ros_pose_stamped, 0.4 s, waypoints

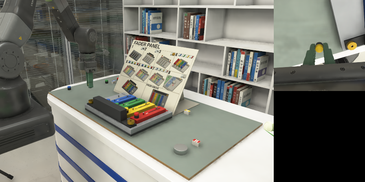R 440 86 103, 0 1 -100, -26 -97 -1, 17. Base. Camera -120 -880 465, 62 70 -34, 75 -67 -1
pose: {position: {x: 0.4399, y: 0.0860, z: 0.1028}, orientation: {x: -0.991, y: 0.132, z: 0.001, w: 0.003}}
gripper: {position: 0.0175}
base: {forward: 0.0000, left: 0.0000, turn_left: 0.000}

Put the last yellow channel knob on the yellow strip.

pose: {position: {x: 0.4558, y: -0.0694, z: 0.1103}, orientation: {x: -0.991, y: 0.132, z: 0.000, w: -0.002}}
gripper: {position: 0.0000}
